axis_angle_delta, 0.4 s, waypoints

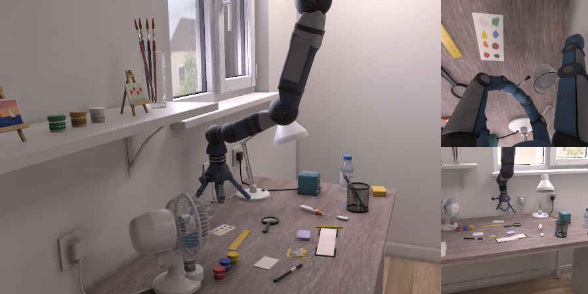R 188 283 74, 8 -4 -100, 99 12 7, 0, tips 0 -7 132, 104 0 138, 0 7 132, -104 0 138. Base. Camera -1348 354 599, 98 -5 -20, -6 -100 -3

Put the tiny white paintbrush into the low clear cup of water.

position: 2.9 1.6 0.2; rotation: -0.20 -0.31 0.93 27.7; gripper: 0.0; thumb: 0.0 0.3 -0.2; index: 0.0 0.0 0.0; middle: 0.0 -0.5 -0.3; ring: 0.0 0.0 0.0
